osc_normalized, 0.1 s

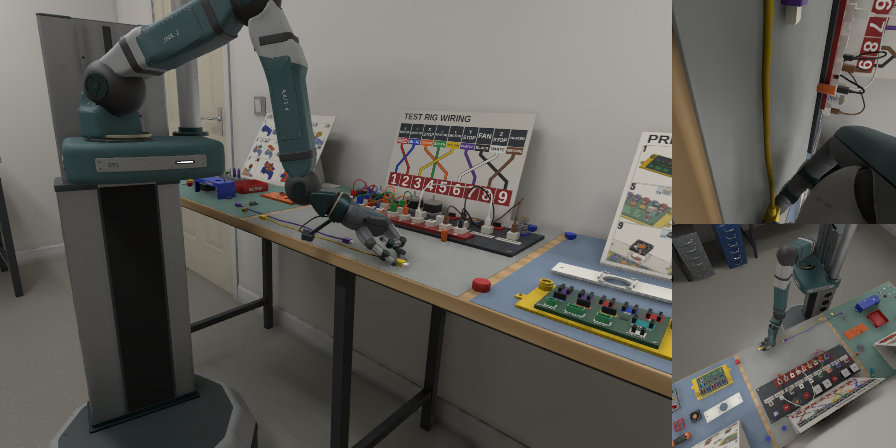R 471 426 11, 82 9 -57, -10 100 1, 2, tips 15 36 123, 15 61 126, 7 44 71. Base. Camera 1047 -93 297, -81 52 -27, 54 84 3

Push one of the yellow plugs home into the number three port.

[0.000, -0.001, 0.088, 0.006, 0.008, -0.010, 1.00, 0.000, 0.000, 0.000, 0.000, 0.000, 0.000, 0.000, 0.000, 0.000, 0.000, 0.000, 0.000]
